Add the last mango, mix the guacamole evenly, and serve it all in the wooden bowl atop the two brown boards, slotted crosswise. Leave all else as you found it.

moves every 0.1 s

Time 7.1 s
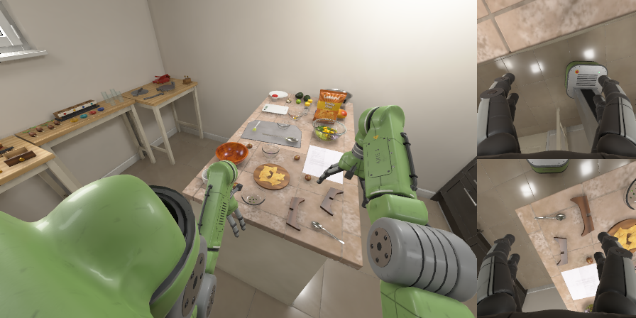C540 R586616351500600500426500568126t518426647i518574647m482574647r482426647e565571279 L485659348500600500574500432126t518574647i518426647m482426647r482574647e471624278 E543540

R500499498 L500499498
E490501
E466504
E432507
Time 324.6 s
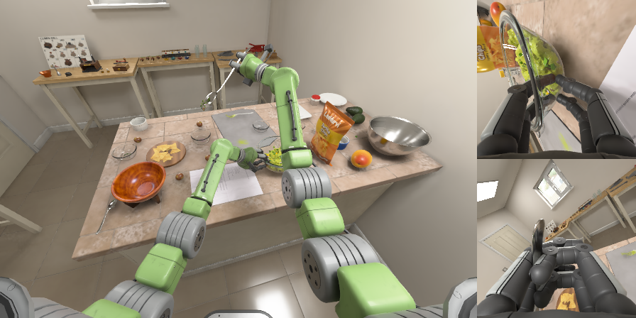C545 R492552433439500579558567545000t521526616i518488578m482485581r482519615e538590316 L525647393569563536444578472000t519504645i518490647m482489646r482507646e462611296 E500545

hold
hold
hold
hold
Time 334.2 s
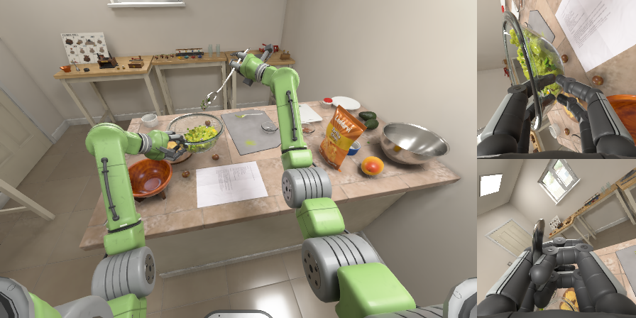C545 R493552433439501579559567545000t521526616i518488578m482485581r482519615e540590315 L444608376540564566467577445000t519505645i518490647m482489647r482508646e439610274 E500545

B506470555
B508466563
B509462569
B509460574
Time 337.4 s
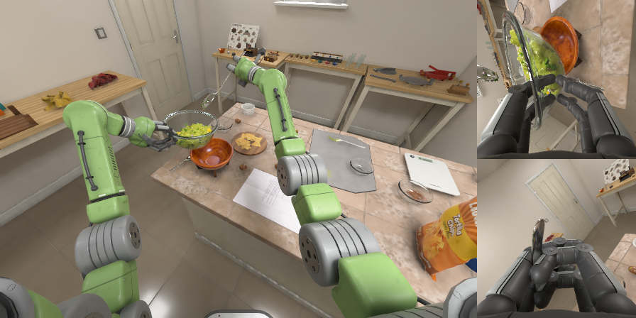C545 R490559447446503584566564540000t521526616i518488578m482485580r482519615e536582320 L433602381549571550448570451000t519505645i518490647m482489647r482508647e430598285 E500545

R499501504 L465487516500522506500
L465493515501522507500
L467497515502522507500
L472503514502520508500
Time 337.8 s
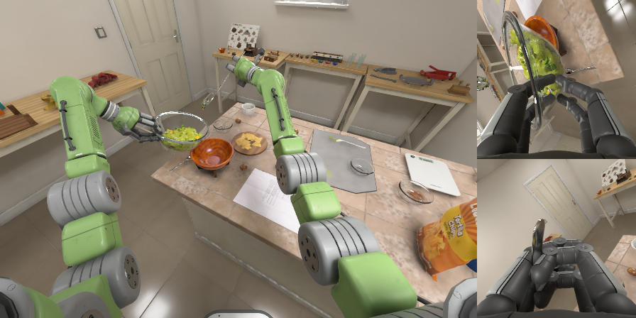C545 R490559447448503585567564539000t521526616i518488578m482485580r482519615e535581320 L418604388553580529426560470000t519505645i518490647m482489647r482508647e419580301 E500545

L479505512502516509500
L491497506502509511500
L503484501502502514500
L512476498502499515500
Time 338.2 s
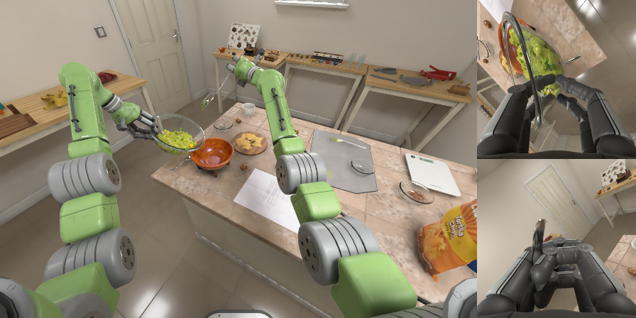C545 R490559447447503585567564539000t520526616i518488578m482485580r482519615e536581319 L414604391537590523411541479000t519505645i518490647m482489647r482508646e419573308 E500545

L515475497502499515500
L516476497501500515500
L515478498501499515500
L517479499501499515500
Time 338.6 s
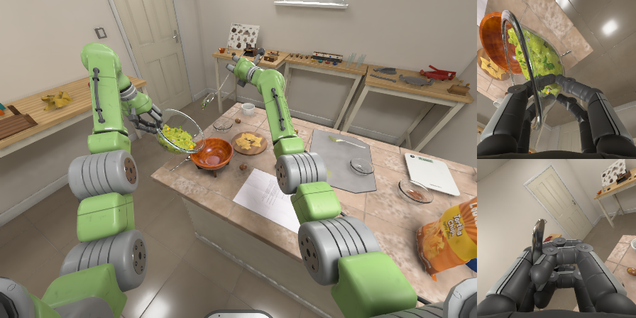C545 R490559447447503585567564539000t521526616i518488578m482485580r482519615e535581320 L419597391511597523404516478000t519505645i518490647m482489647r482507646e428571310 E500545

L519479499500499515500
L522478498500500515500
Re500498502 L523477497501500515500e528487506
L520480497501500512500e524487505
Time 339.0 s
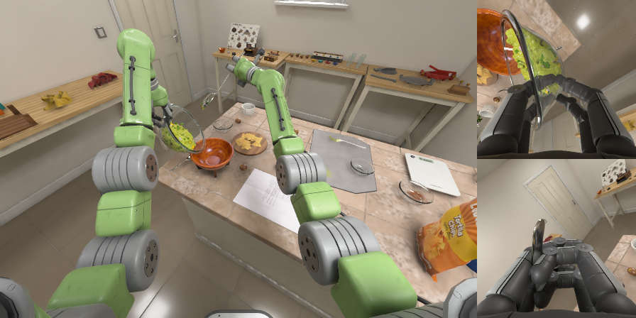C545 R490559447447503585567564539000t521526616i518488578m482485580r482519615e535582320 L427590392486597521403491478000t519504645i518490647m482489647r482507646e441569311 E500545

L515484497501500508500e517490505
Re500498502 L508489497501500504500e509493505
hold
hold
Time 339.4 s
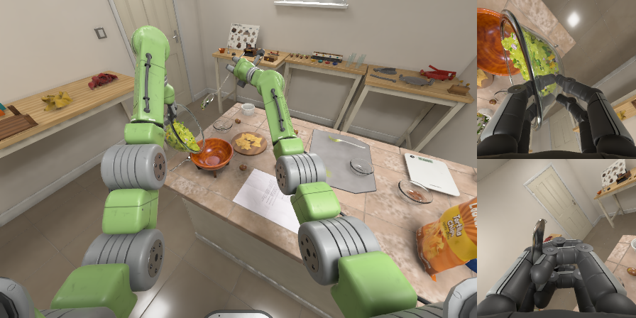C545 R490560447447503585567564539000t520526616i518488578m482485580r482519615e535582320 L429588392479596521404483478000t519504645i518490647m482489647r482507646e445567311 E500545

hold
L501495496501500498500
hold
R502497496
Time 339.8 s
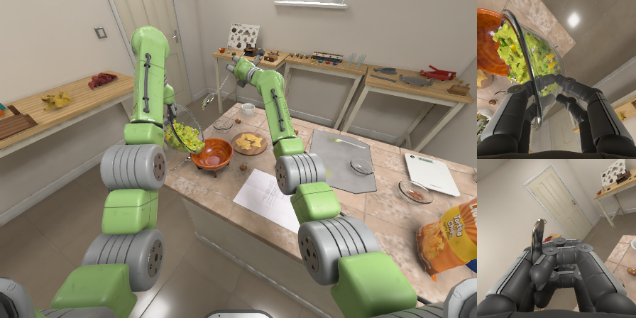C545 R490560447448503585567564539000t520526616i518488578m482485581r482519615e535582320 L429588392479596520404484478000t519504645i518490647m482489647r482507646e445567311 E500545

R503497494
R503497494500500500500
R503497495
hold
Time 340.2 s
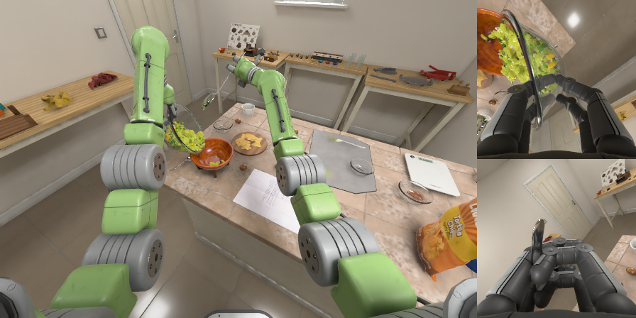C545 R491559446448503585567563539000t520526616i518488578m482485581r482519615e535583320 L429588392479596520404483478000t519504645i518490647m482489647r482507646e445567311 E500545

hold
hold
hold
hold
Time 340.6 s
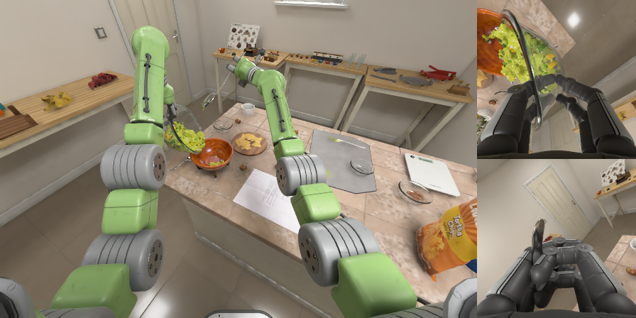C545 R491559446448503585567563539000t520526616i518488578m482485581r482519615e535583320 L429588392479596520404483478000t519504645i518490647m482489647r482507646e445567311 E500545

hold
hold
hold
hold
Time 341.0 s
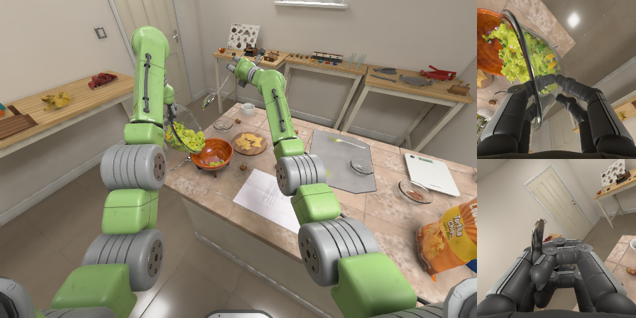C545 R491559446448503585567563539000t520526616i518488578m482485581r482519615e535583320 L429588392479596520404483478000t519504645i518490647m482489647r482507646e445567311 E500545

hold
hold
hold
hold
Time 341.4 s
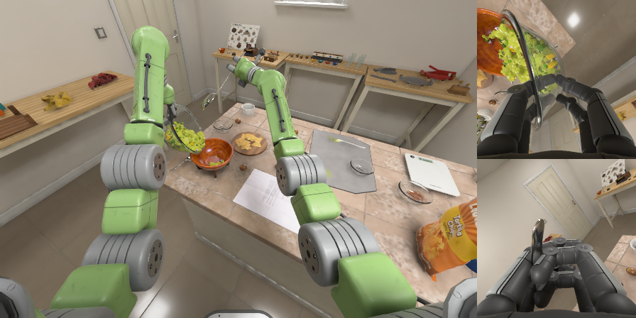C545 R491559446448503585567563539000t521526616i518488578m482485581r482519615e535583320 L429588392479596520404483478000t519504645i518490647m482489647r482507646e445567311 E500545

R501498496
hold
hold
hold
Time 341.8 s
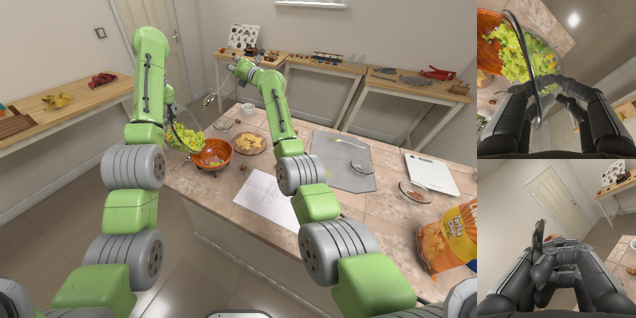C545 R490559446448503585567563539000t520526616i518488578m482485581r482519615e535583320 L429588392479596520404483478000t519504645i518490647m482489647r482507646e445567311 E500545

hold
hold
hold
hold
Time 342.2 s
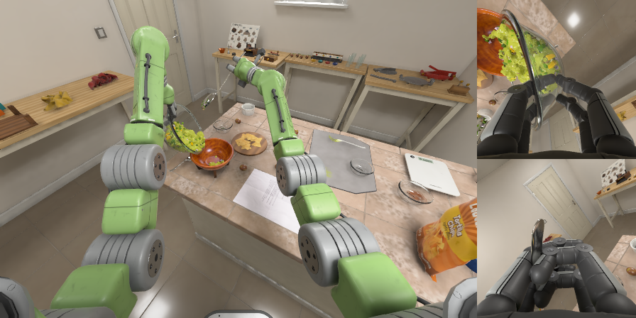C545 R490559446448503585567563539000t520526616i518488578m482485581r482519615e535583320 L429588392479596520404483478000t519504645i518490647m482489647r482507646e445567311 E500545

hold
hold
hold
hold
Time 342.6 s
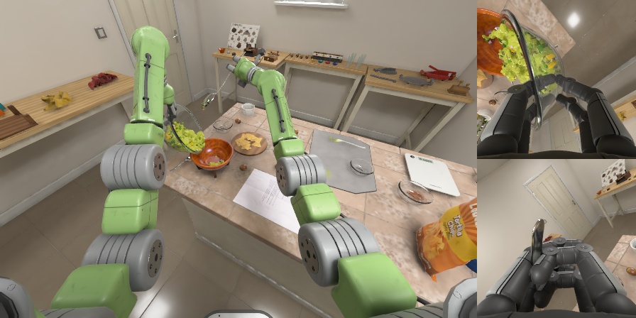C545 R490559446448503585567563539000t520526616i518488578m482485581r482519615e535583320 L429588392479596520404483478000t519504645i518490647m482489647r482507646e445567311 E500545

hold
hold
hold
hold
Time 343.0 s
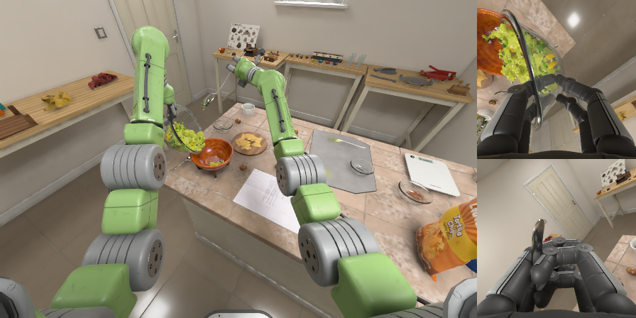C545 R490559446448503585567563539000t520526616i518488578m482485581r482519615e535583320 L429588392479596520404483478000t519504645i518490647m482489647r482507646e445567311 E500545

hold
hold
hold
hold
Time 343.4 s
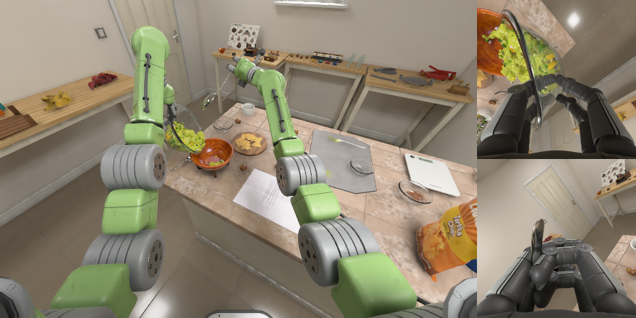C545 R490559446448503585567563539000t520526616i518488578m482485581r482519615e535583320 L429588392479596520404483478000t519504645i518490647m482489647r482507646e445567311 E500545

hold
hold
hold
hold
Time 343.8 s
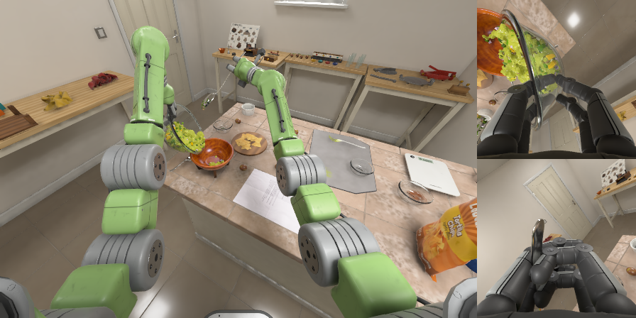C545 R490559446448503585567563539000t521526616i518488578m482485581r482519615e535583320 L429588392479596520404483478000t519504645i518490647m482489647r482507646e445567311 E500545

hold
Lt500473482m500543468
hold
hold
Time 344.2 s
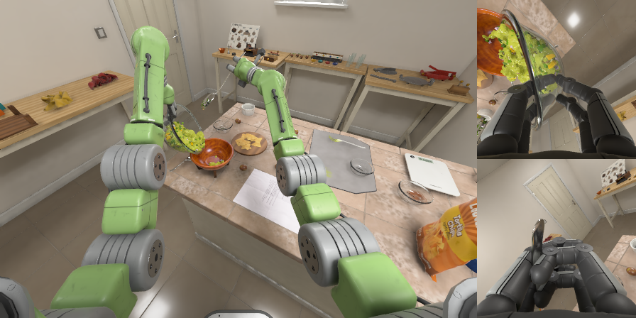C545 R490559446448503585567563539000t520526616i518488578m482485581r482519615e535583320 L429588392479596520404483478000t519504645i518490647m482489647r482507646e445567311 E500545

hold
hold
hold
hold
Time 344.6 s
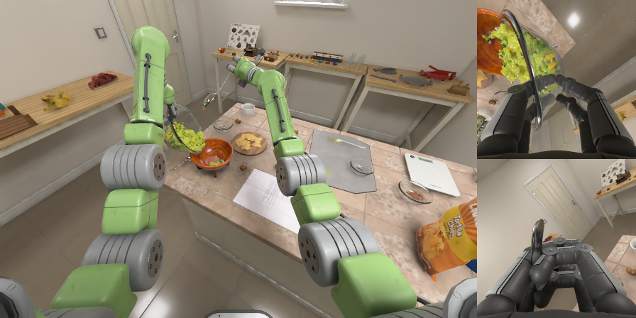C545 R490559446448503585567563539000t520526616i518488578m482485581r482519615e535583320 L429588392479596520404483478000t519504645i518490647m482489647r482507646e445567311 E500545

hold
hold
hold
hold
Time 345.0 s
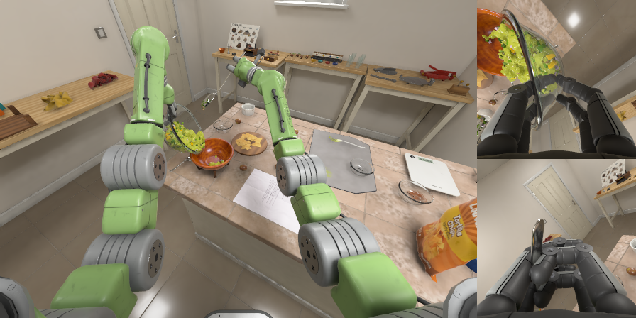C545 R490559446448503585567563539000t521526616i518488578m482485581r482519615e535583320 L429588392479596520404483478000t519504645i518490647m482489647r482507646e445567311 E500545

hold
hold
hold
hold
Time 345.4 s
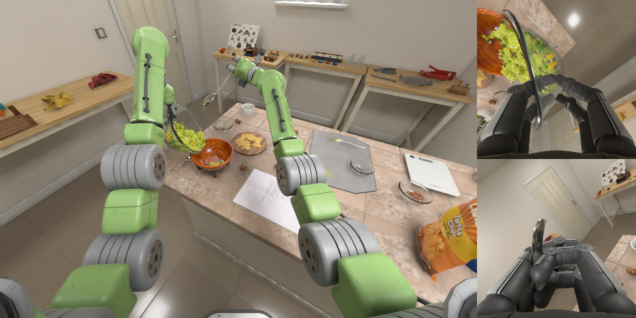C545 R490559446447503585567563539000t520526616i518488578m482485581r482519615e535583320 L429588392479596520404483478000t519504645i518490647m482489647r482507646e445567311 E500545

L502494497
hold
hold
hold
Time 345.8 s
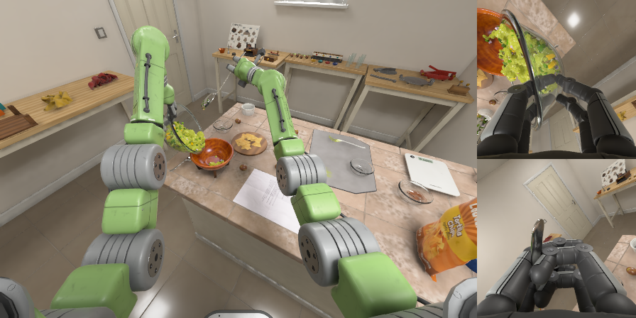C545 R491559446447503585567563539000t520526616i518488578m482485581r482519615e535582320 L429588392479596520404483478000t519504645i518490647m482489647r482507646e445567311 E500545

hold
hold
hold
hold
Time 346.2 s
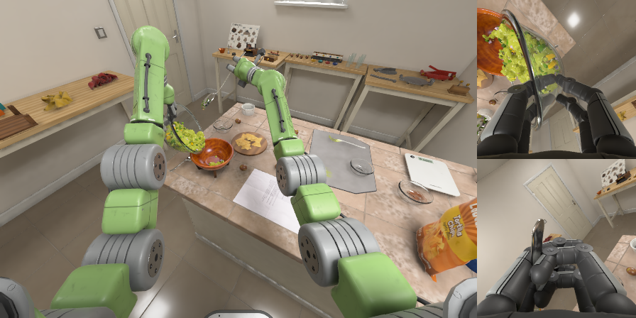C545 R490559446448503585567563539000t521526616i518488578m482485581r482519615e535583320 L429588392479596520404483478000t519504645i518490647m482489647r482507646e445567311 E500545

hold
hold
hold
hold
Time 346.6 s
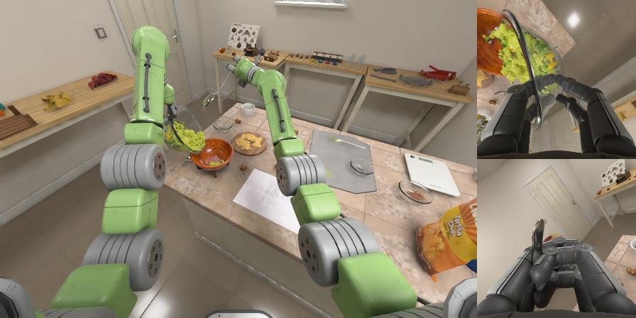C545 R490559446448503585567563539000t520526616i518488578m482485581r482519615e535583320 L429588392479596520404483478000t519504645i518490647m482489647r482507646e445567311 E500545

hold
hold
hold
hold
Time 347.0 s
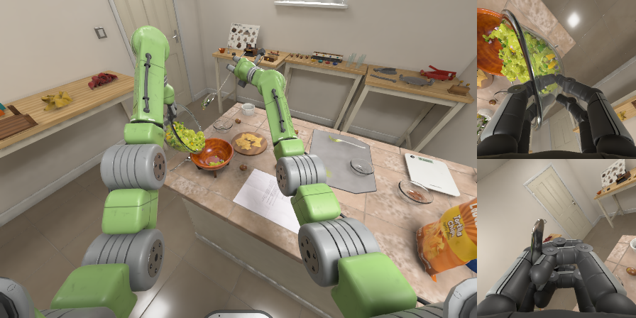C545 R490559446448503585567563539000t520526616i518488578m482485581r482519615e535583320 L429588392479596520404483478000t519504645i518490647m482489647r482507646e445567311 E500545

hold
hold
hold
hold
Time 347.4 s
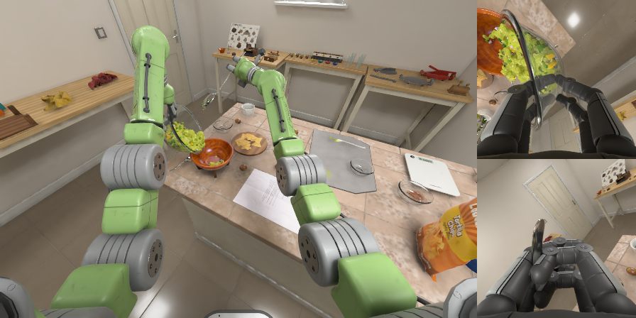C545 R490559446447503585567563539000t521526616i518488578m482485581r482519615e535583320 L429588392479596520404483478000t519504645i518490647m482489647r482507646e445567311 E500545

hold
hold
hold
hold
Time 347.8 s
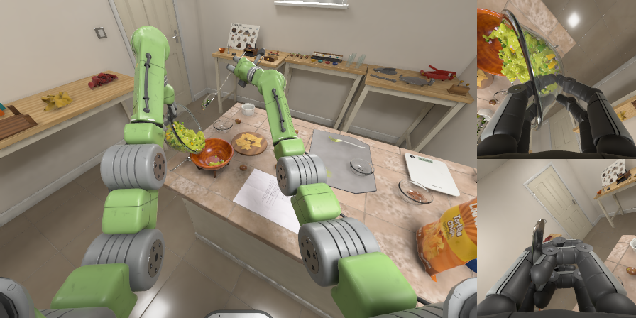C545 R491559446447503585567563539000t520526616i518488578m482485581r482519615e535582320 L429588392479596520404483478000t519504645i518490647m482489647r482507646e445567311 E500545

hold
hold
hold
hold
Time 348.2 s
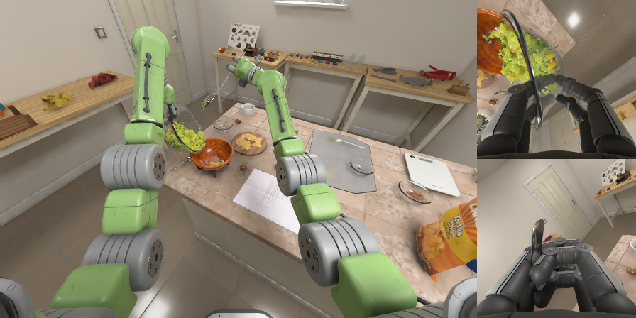C545 R491559446447503585567563539000t520526616i518488578m482485581r482519615e535583320 L429588392479596520404483478000t519504645i518490647m482489647r482507646e445567311 E500545

hold
hold
hold
hold
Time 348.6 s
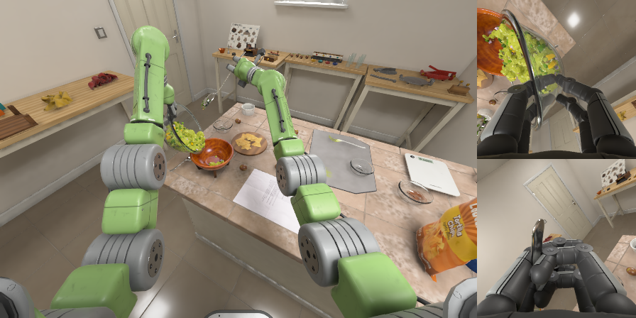C545 R490559446448503585567563539000t521526616i518488578m482485581r482519615e535583320 L429588392479596520404483478000t519504645i518490647m482489647r482507646e445567311 E500545

hold
hold
hold
hold
